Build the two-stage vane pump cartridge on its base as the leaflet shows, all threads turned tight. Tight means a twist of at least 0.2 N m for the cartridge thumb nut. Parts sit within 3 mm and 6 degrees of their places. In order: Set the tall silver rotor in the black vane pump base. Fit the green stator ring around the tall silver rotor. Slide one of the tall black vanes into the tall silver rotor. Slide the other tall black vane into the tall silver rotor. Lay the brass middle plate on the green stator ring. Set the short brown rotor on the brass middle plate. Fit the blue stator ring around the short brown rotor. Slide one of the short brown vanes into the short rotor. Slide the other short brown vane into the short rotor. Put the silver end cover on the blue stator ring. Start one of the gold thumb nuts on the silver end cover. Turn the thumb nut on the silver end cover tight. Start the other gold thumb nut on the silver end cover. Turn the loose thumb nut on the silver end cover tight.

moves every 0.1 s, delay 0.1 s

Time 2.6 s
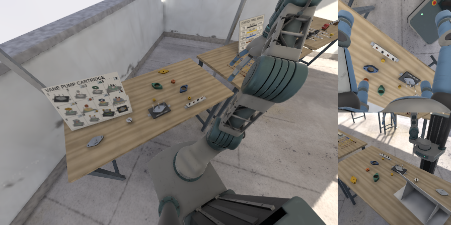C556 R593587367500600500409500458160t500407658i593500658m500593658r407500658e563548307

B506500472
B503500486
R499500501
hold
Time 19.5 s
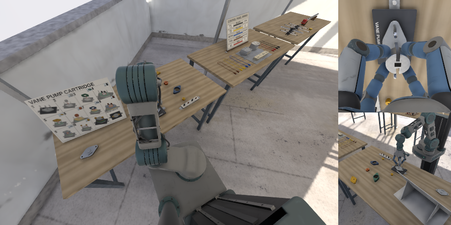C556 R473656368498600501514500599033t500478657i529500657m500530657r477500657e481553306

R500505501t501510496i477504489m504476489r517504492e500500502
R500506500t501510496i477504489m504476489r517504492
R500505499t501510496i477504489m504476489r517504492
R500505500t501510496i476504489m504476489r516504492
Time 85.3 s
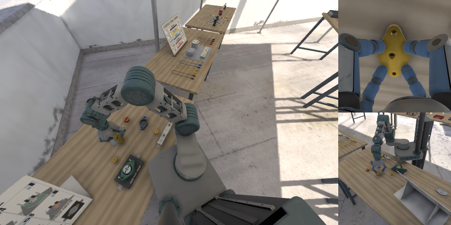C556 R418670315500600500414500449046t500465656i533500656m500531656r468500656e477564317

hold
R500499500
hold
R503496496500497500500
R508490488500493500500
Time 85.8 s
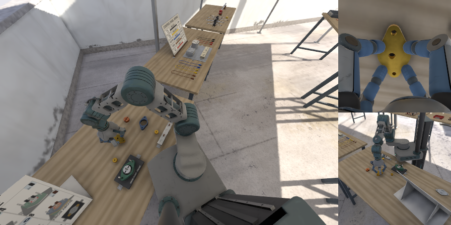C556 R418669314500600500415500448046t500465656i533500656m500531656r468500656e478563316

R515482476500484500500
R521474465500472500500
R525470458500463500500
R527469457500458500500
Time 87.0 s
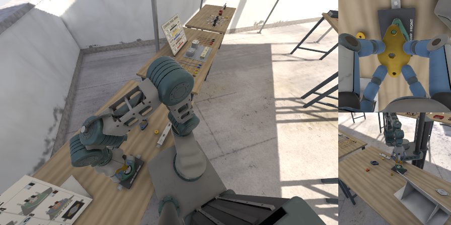C556 R446645270500600500533500406046t500465656i533500656m500531656r468500656e502551306

R501510497
R499505500500500500500
hold
hold
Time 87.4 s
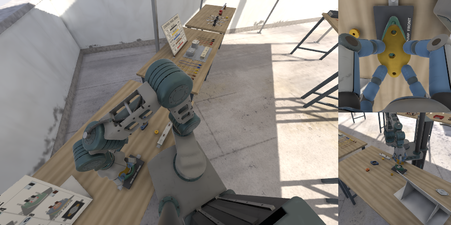C556 R446648270500600500534500406046t500465656i533500656m500531656r468500656e501551306

hold
hold
R501500501
R501501501
R500503501
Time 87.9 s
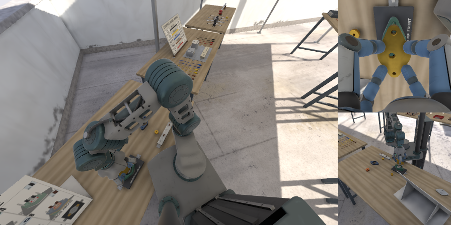C556 R446648270500600500534500406046t500465656i533500656m500531656r468500656e501551306

R500504500
R500504500
R500504500
R500505500
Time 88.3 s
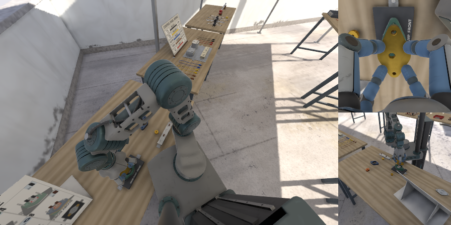C556 R446650270500600500534500406046t500465656i533500656m500531656r468500656e500551305

R500505500
R501505500
R501504500
R501505500
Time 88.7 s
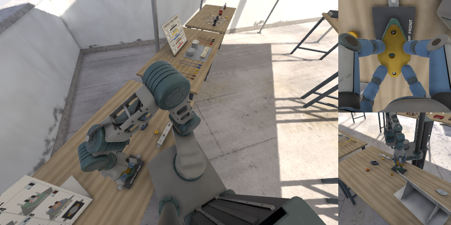C556 R446653270500600500534500406046t500465656i533500656m500531656r468500656e499552304

R501505500
R501505500
R501505500
R501505500
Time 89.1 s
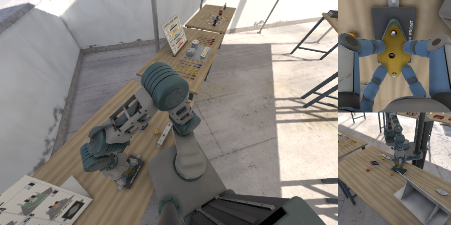C556 R446655270500600500534500406046t500465656i533500656m500531656r467500656e498552304

R501505500
R501505500
R501505500
R501506500
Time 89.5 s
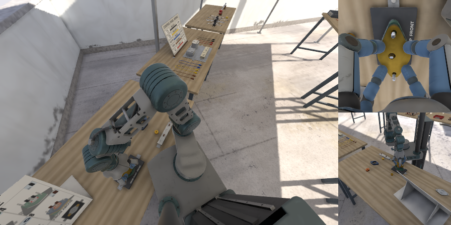C556 R446658270500600500534500406046t500465656i533500656m500531656r467500656e497553303

R501506500
R501505500
R501505500
R501505500
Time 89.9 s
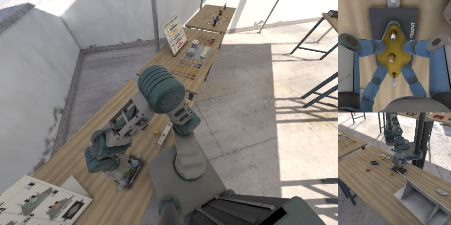C556 R446660270500600500534500406046t500465656i533500656m500531656r467500656e496553302

R501505500
R501505500
R501504500
hold
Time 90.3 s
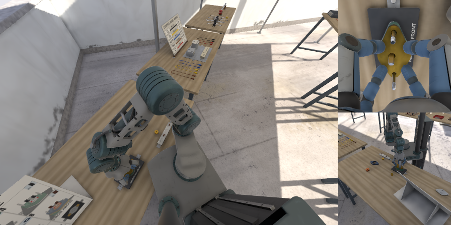C556 R446663270500600500534500406046t500465656i533500656m500531656r467500656e495554302

R500499500
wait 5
R501500500i468500483m500466481
Rt500518493i473500487m500472486r527500487
Rt500504498i491500496m500491496r509500496
Rt500491501i509500501m500510501r491500501
Rt500488502i514500502m500516502r486500502
Rt500487502i517500502m500519502r483500502
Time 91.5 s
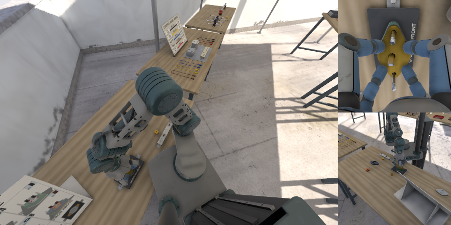C556 R447663270500600500534500406058t500459657i537500656m500536656r463500656e495554302

Rt500494501i510500501m500511501r490500501
Ri503500500m500504500
Rr501500500
R500492501500501500500m500499500r501500500
R500482504500502500500
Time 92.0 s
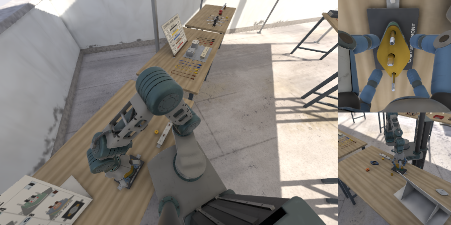C556 R447662270500600500534500406075t500453658i547500657m500547658r453500658e495554302

R503473516500505502500
R507469532500509503500
R510470546501513505500
R512475554501516506500
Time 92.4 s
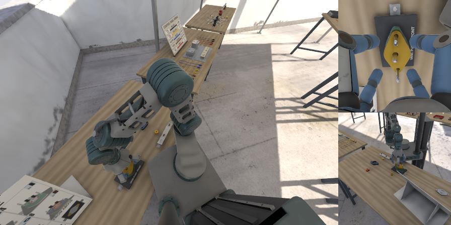C556 R448651279497600500525501403074t500453658i547500657m500547658r454500658e508549310

R512480558502519506500
R513484559503520507500
R512487559504521507500
R512488559504522508500
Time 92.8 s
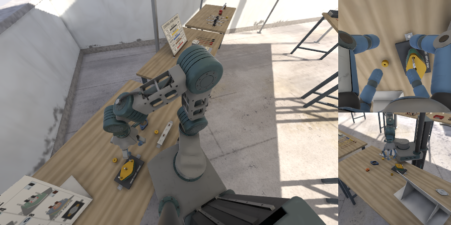C556 R453643304487599505497504400074t500453658i547500657m500547658r454500658e527548317

R512490559506522509500
R513491559510522511500
R513493559514521512500
R512495559516520513500
